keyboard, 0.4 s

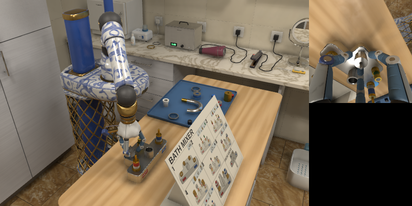R -108 744 868, 0 100 0, 19 0 98, 44, tips 0 -30 146, 26 15 146, -26 15 147. Base. Camera 810, -1 52 86, 100 2 0

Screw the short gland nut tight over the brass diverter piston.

> q1
